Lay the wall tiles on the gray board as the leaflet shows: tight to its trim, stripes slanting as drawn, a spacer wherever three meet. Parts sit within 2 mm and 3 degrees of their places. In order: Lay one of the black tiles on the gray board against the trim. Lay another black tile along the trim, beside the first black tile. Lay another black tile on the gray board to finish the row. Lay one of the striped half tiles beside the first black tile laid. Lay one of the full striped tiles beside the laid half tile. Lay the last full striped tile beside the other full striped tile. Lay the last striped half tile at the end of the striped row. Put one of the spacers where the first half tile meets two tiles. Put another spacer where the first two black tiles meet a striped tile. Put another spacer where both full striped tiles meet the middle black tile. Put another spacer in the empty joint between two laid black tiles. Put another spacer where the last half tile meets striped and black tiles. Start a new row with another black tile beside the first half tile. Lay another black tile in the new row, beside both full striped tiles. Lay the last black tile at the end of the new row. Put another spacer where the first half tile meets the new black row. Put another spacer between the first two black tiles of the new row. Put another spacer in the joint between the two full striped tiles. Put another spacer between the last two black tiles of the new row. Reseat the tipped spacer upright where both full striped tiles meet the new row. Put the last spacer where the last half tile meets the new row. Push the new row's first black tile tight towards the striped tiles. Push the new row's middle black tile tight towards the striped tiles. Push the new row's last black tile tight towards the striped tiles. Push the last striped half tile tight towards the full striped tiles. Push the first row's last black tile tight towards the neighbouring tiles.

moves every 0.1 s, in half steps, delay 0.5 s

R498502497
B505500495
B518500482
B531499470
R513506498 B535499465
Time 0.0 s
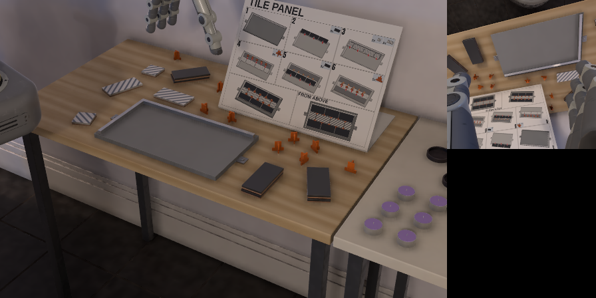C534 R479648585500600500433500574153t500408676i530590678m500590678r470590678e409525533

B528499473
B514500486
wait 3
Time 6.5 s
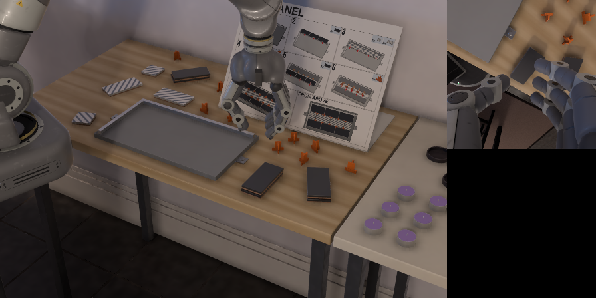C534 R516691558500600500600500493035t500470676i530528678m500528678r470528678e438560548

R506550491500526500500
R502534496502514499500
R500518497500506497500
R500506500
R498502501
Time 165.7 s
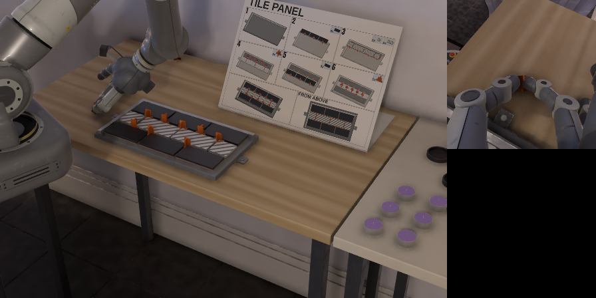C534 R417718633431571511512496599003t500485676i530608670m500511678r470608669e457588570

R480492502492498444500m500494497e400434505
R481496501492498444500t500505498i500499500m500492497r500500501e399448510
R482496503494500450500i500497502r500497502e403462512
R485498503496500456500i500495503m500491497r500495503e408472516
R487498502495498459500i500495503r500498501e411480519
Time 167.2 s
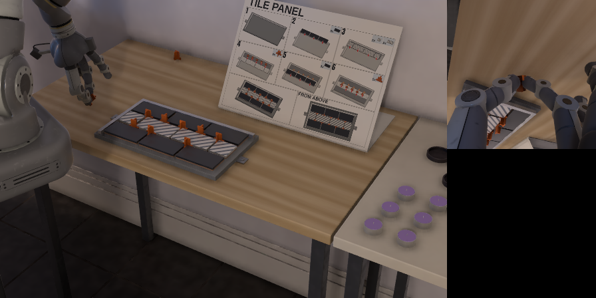C534 R409711633523597501509497600002t500486676i530601673m500511678r470601673e399563576

R497522500498498484500e453536521
R502512496i500501500r500501500
R500504497500500497500t500503499i500503499m500495498r500503499
Ri500506497r500506497
Ri500506496r500506496
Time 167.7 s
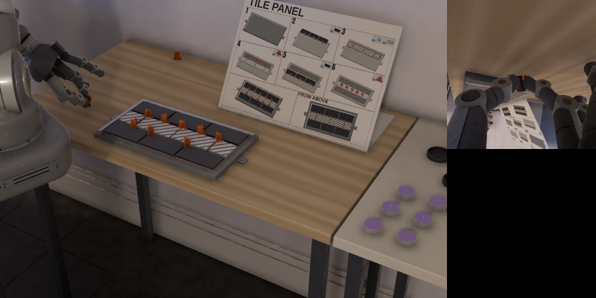C534 R405714633567575497507497600002t500486676i530600674m500511678r470600674e379576592

Ri500506497r500506497
R500504500500500497500
R500510500504500495500i500503498r500503498
R497514500506500491500
R499514498506500491500
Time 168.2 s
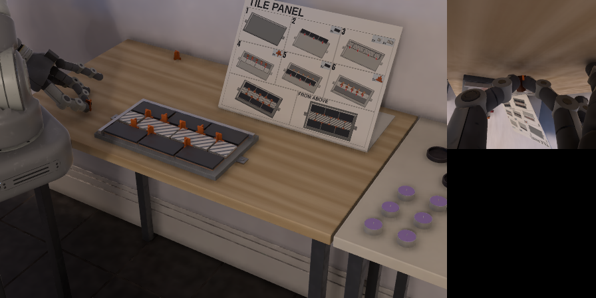C534 R405717633572569497507497600002t500486676i530603672m500511678r470603672e373581595

R500510500
R500504500499500498500
Ri500499501m500493497r500499501
Rt500504499i500497502r500498502
Rr500497502
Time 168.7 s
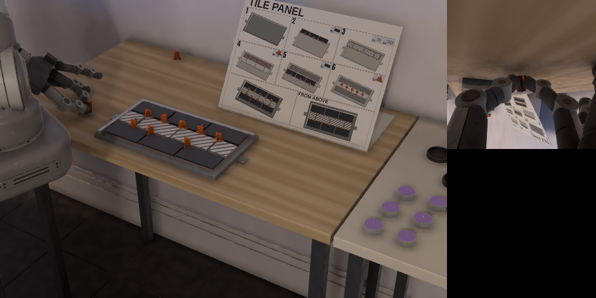C534 R405719633575566499507494600002t500485676i530610668m500511678r470609669e370584596

R500504500t500502499i500499501m500497499r500499500
Rt500499500i500501500m500501500r500501499
Rt500498500m500502500
Rt500496500i500501499m500503500r500502499
Rt500495500i500499500m500504500
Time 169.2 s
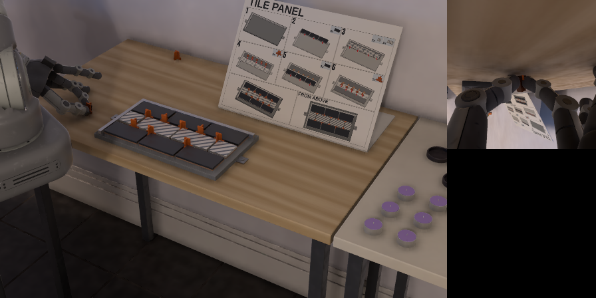C534 R405720633576565500507492599002t500485676i530610668m500511678r470610669e368585596

Rt500488500i500503498m500511500r500506496
Rt500485500i500507495m500511500r500510493
R502502499t500486500i500508494r500511492
R502496499t500488500i500509493r500508493
R500490497t500491500i500509492r500505496
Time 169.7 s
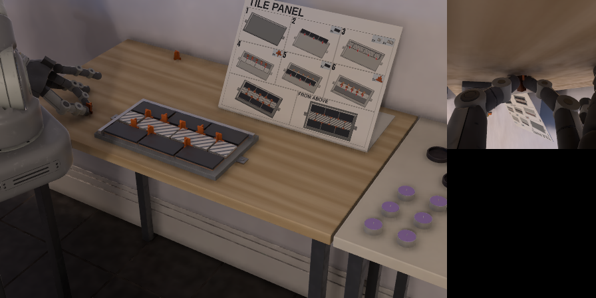C534 R405720633576564500507491599005t500485676i530611668m500513678r470610668e368585596

R500478497t500499500i500506495r500503497
R500470500t500505500r500505496
R500466500
R500466500t500505500r500503497
R500472500r500501499
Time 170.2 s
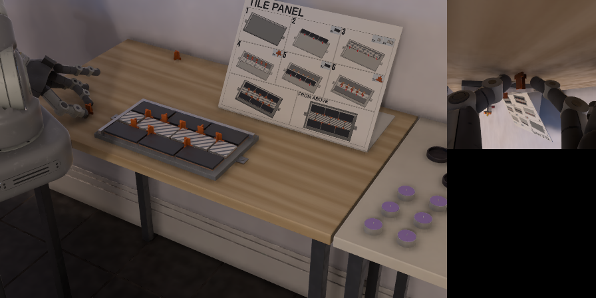C534 R405720634576564499507493599032t500470675i530619662m500524679r470622660e368585596

R500480500
R500490500
hold
hold
R503498500502504506500
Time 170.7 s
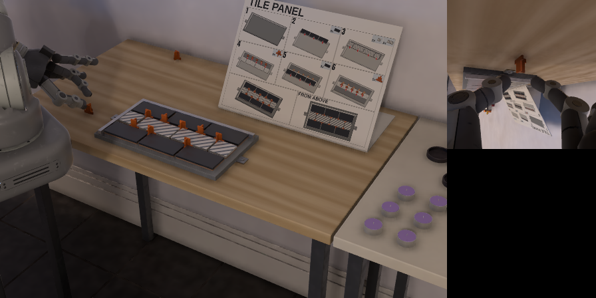C534 R405712633576565499507493600030t500472675i530625657m500525679r470624657e370579592

R504498499504508517500
R509496499510516537500
R514496500513524557500e573440451
R516494498519526560500e557442439
R512494499522524555500e550452442
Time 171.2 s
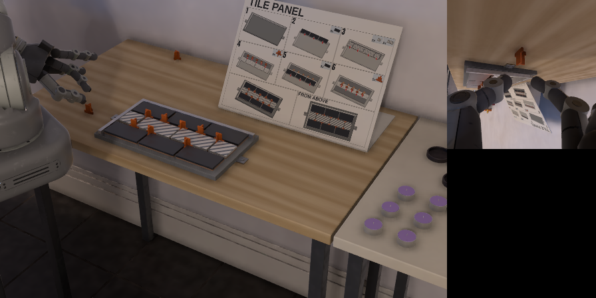C534 R405709633576565499507493600029t500473675i530625657m500525679r470625657e370578591

R512498499523524553500e554462449
R514506500524522551500e565472461
R514514500525522546500e571484472
R510516500519516530500e554494486
R504516499510506515500e530502498
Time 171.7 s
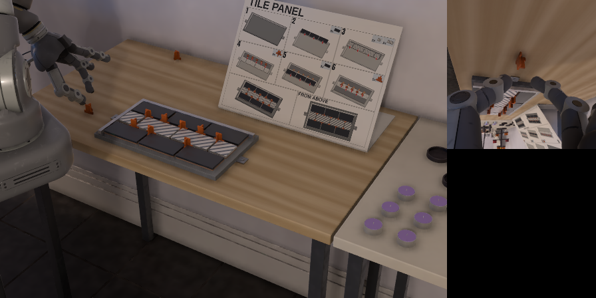C534 R407709633547588496526490596029t500473675i530625657m500525679r470625657e384566581

R502510499
hold
hold
hold
R500510500t500501501m500496500
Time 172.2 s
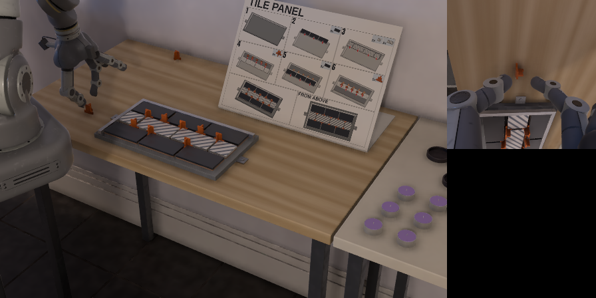C534 R409712633509599510549487586029t500473675i530625657m500525679r470625657e399560573

R500518500t500510501m500489500
R500520500t500501500m500497499
R500518500t500505498i500497503m500492497r500497503
R499512498t500506500i500499500m500495500r500499500
Rt500504500m500497500
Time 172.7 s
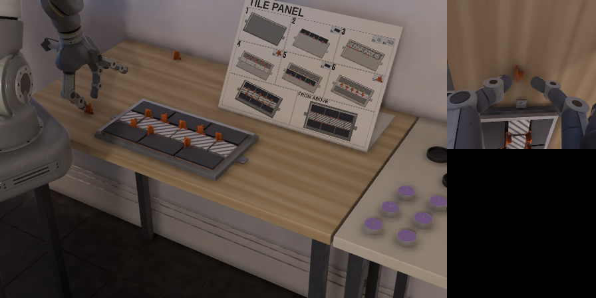C534 R409713633507599512550487586029t500473675i530625657m500525679r470625657e401560573

Rt500503501i500501499m500498501r500501499
R502496499t500500499m500498499
R502490499t500503498i500502498m500493497r500502498
R507480495t500506497i500497503m500489495r500497502
R524460483498502501500i500492506r500493506
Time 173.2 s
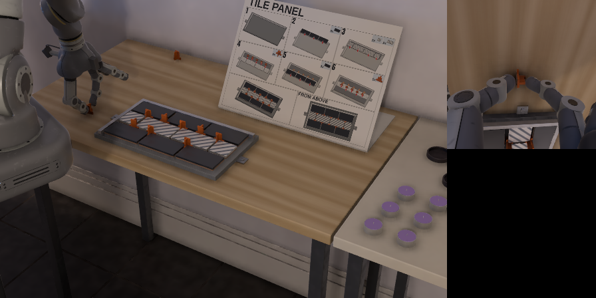C534 R409718633507599511550487586013t500479675i530624658m500515677r470624658e400563577

R544444469t500506498i500492506r500493505
R567442450i500492506m500491497r500495504
R587450436498502501500i500492505r500496503
R598470430497502502500i500493505r500494504
R598490428497502502500t500506498i500495503r500497502
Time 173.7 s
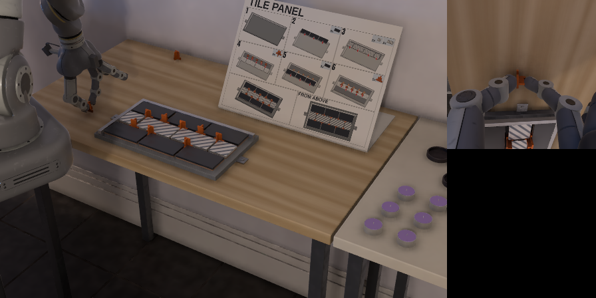C534 R410715633507599512550487586009t500481675i530620661m500513677r470618662e401561575

R598500428i500496503
R599502429497502500500i500499501r500499501
R598508428
R592518432496502501500i500502498
R574530445r500501499
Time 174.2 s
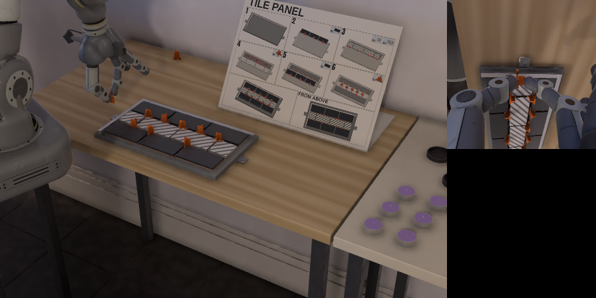C534 R429702619506599511551488585009t500482675i530608670m500513677r470609669e409553556

R554538462
R529530479
R509518491r500497502
R500508497
R500502500500502500500
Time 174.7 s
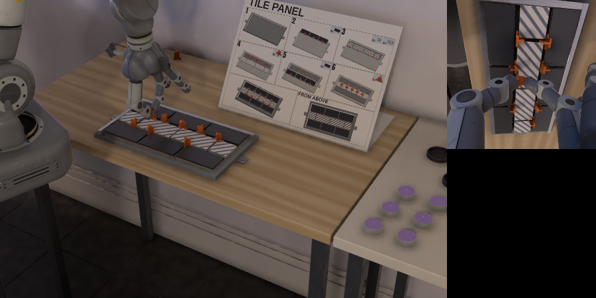C534 R457704599505600508552491585009t500482675i530605672m500513677r470607671e420553549

hold
Rr500501499
hold
R501502502r500500499
R503506500498500501500r500497501
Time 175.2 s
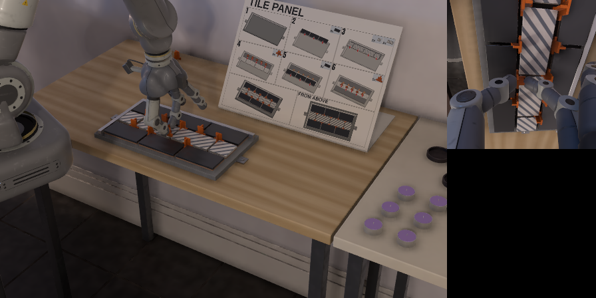C534 R464711593505600508553491585009t500482675i530601674m500513677r470605672e428557551

R503512500r500495502
R501518502r500494503
R500514500r500494503
R500504500
hold
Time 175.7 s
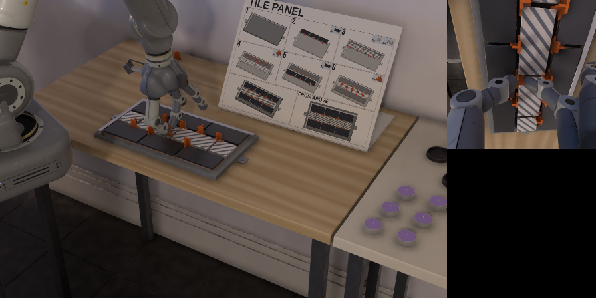C534 R465711594504600507553491584009t500482675i530601674m500513677r470604672e428557551

hold
Rt500505498i500505497m500493497r500499500
R500502500t500502499i500502499m500498499
Rt500499500i500501500m500501500r500501500
R500500500t500497500i500499500m500502500
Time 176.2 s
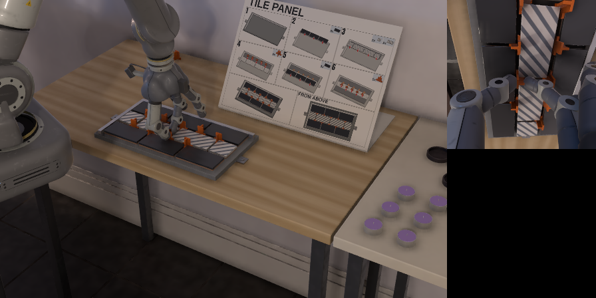C534 R465714594504600507553492584009t500482675i530601674m500513677r470596676e430559553

R500498500t500496500m500503500
R500496500t500495500i500498502m500504500
R500486500t500494500i500510494m500508500r500513492
R500474500t500496501i500516489r500520487
R500460500t500497501i500518487r500520487
R499452498i500514489r500515489
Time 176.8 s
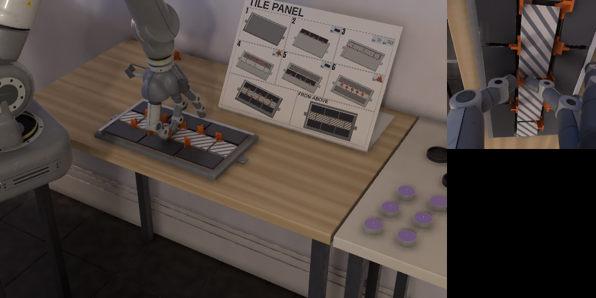C534 R465714594504600507553492584012t500481675i530601674m500515678r470597676e430559553

R500456500i500509492r500509493
R500470500i500505495m500501501r500506495
R501486502i500503497
R502496499
Rr500501499
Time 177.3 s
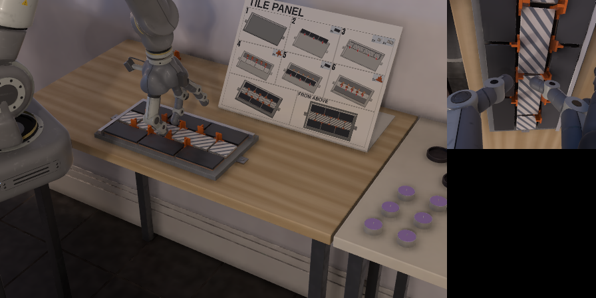C534 R465708594504600507553492584026t500474676i530614665m500523677r470614665e426556550

R500500500
Rt500499500
Rt500490504i500496504m500509503r500496504
Rt500469507i500485512m500526505r500485512
Rt500448504i500474518m500549503r500473518
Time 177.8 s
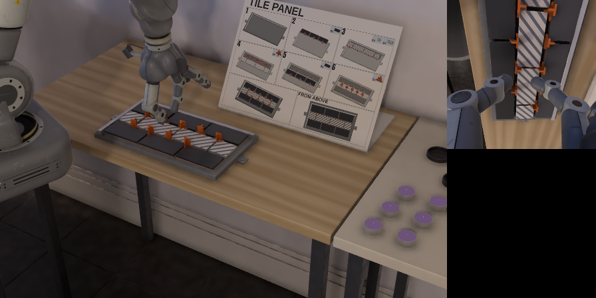C534 R465701594504600507553492584028t500474676i530624657m500525678r470624658e422553546

Rt500444496i500472516m500549498r500476515
Rt500461493i500480510m500535495r500480510
Rt500479494m500521495
Rt500490497
hold
R500498500t500502499i500494500m500497499r500495500
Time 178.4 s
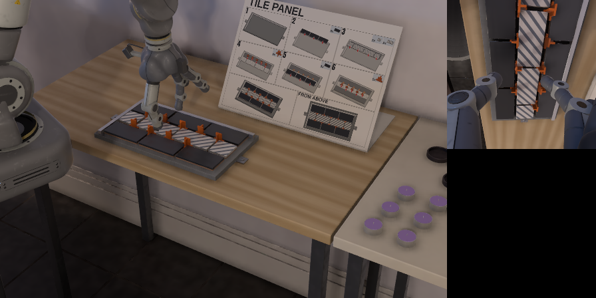C534 R465701594504600507553492584081t500448683i530611668m500551684r470610668e422553546

R501492502t500512499i500487500m500489499r500488500
R500488507500496500500t500511499i500488500m500489499r500488499
R499490526500484500500t500509499i500488500m500489500r500489500
R498496548498474501500t500508499i500488500m500488500r500489500
R497500576497462500500t500507500i500488500m500488500r500488500
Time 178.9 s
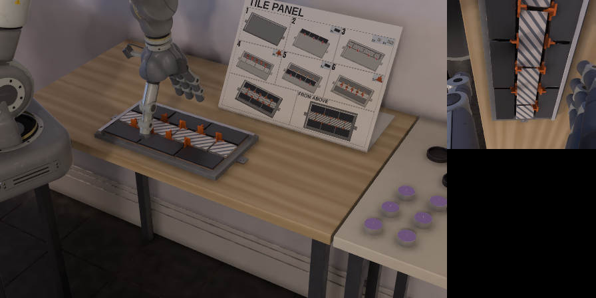C534 R465701594504600507553492584153t500407676i530591678m500590679r470591678e422553546

R497502596497452500500t500507500i500488500m500488500r500488500
R495500607498448501500t500507500i500488500m500488500r500488500
R495500610498448501500t500508500i500495500m500495500r500495500
R496500608498448501500t500509500i500495500m500495500r500495500
R496500611497446500500t500510500i500497500m500496500r500496500
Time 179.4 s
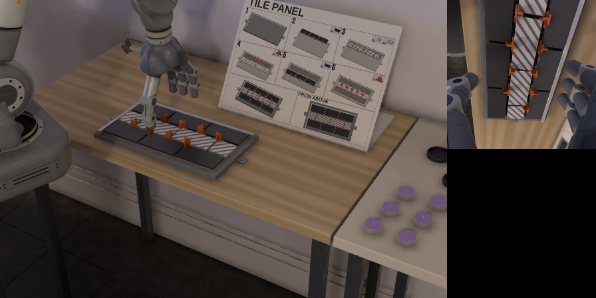C534 R465699600503600507543492590129t500422676i530572678m500573678r470573678e422554547

R497500610499448498500t500510500i500497500
R495500610500448500500t500501500i500497500
R495500610500448500500t500501499i500499500
R496500611499448498500t500503499
R496500608500448497500t500503500i500499500m500498500r500498500
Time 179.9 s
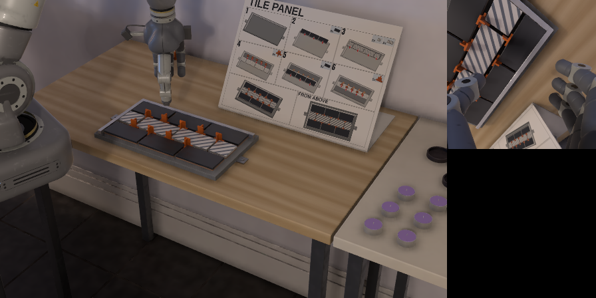C534 R463699629499600504495496600104t500432676i530559678m500559678r470559678e431562561

R495500607500448497500t500503500i500500501m500499500r500499500
R497500596500452497500t500503500i500499500m500499500r500498500
R496502581500458497500t500501500i500501500m500501500r500501500
R498500553500472497500
R499500526502486499500i500501500r500501500
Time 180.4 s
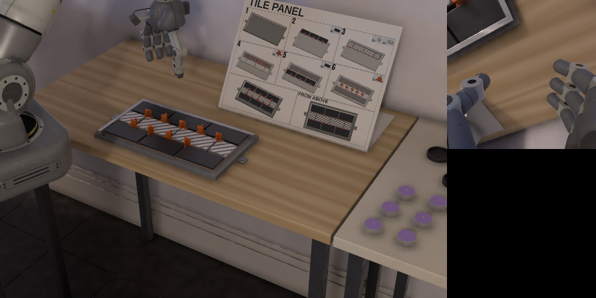C534 R461699659498600501447498584094t500439676i530555678m500556678r470556678e438578579

R501498509
hold
R500498500502500499500
hold
Rt500504500i500496500m500496500r500496500
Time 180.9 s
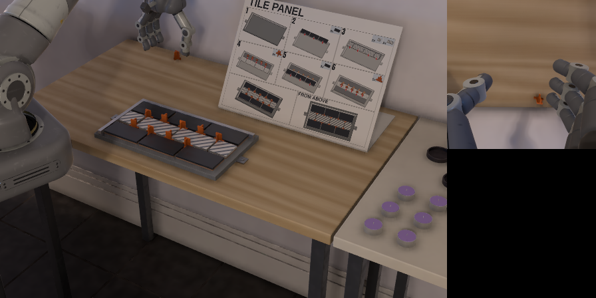C534 R460700683500600499417500556090t500442676i530555678m500555678r470555678e438595594

R500492500500502500500t500512500i500488500m500488500r500488500
R501480502501506502500t500512500i500488500m500488500r500488500
R502472506503522505500t500512500i500488500m500488500r500488500
R504472512506540508500t500512500i500488500m500488500r500488500
R504482519510556510500t500512500i500488500m500488500r500488500
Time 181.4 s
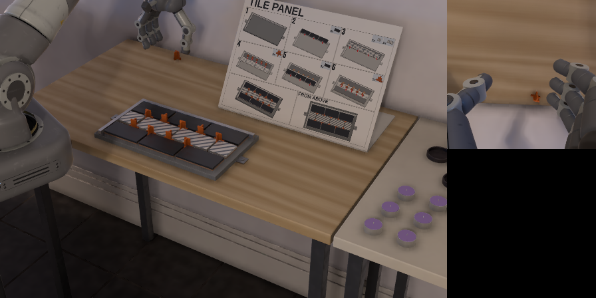C534 R460699684500600500416500554091t500442676i530556678m500555678r470556678e438595594

R502492523515570511500t500512500i500488500m500488500r500488500
R501498526519578509500t500512500i500488500m500488500r500488500
R503500528520578508500t500512500i500488500m500488500r500488500
R500502527521576505500t500511500i500494500m500495500r500495500
R500500527521576502500t500505500i500495500m500495500r500495500
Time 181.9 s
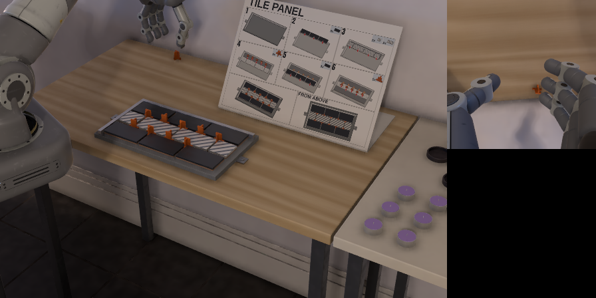C534 R460694686497600503426496567061t500456676i530540678m500540678r470540678e438594593

R499500526520572498500t500501500i500499500m500499500r500499500
R499500526519570496500t500501500i500499500m500499500r500499500
R498498528517562496500t500503499i500499499m500499499r500499499
R499500530513552494500t500506498i500497499m500497499r500497499
R500504532508534494500t500501500i500499500m500499500r500499500
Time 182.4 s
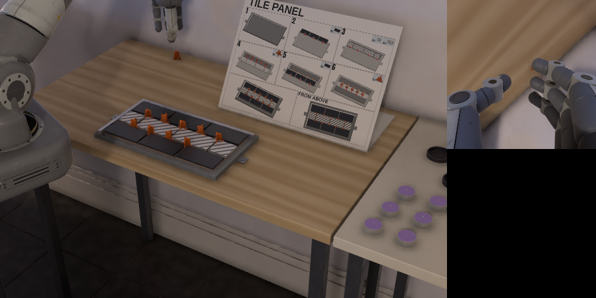C534 R460693694498597522490478597027t500473676i530523678m500523678r470523678e436589591

R500508532504514495500t500502500i500499500m500499500r500499500
R503522528t500499501i500501501m500501501r500500501
R502538523
R502552516
R500556510
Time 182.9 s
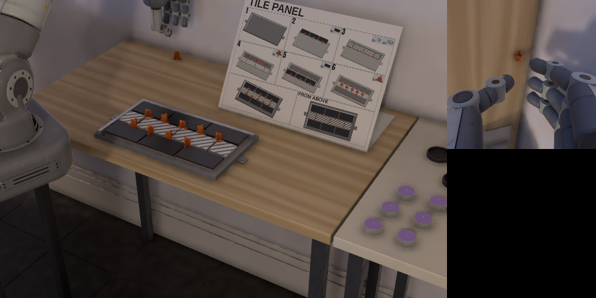C534 R461693702518593533547463580020t500477675i530521678m500521678r470521678e421585595

R500554503
R500550500
R500538500
R500522500
R500508500
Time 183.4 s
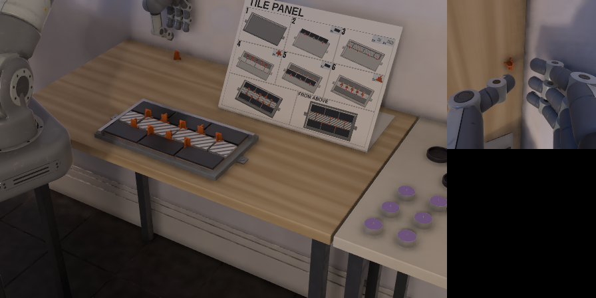C534 R461701709522592533551461577020t500478676i530521679m500521678r470520679e419594602

hold
hold
R502502499
R504504499
R504510499
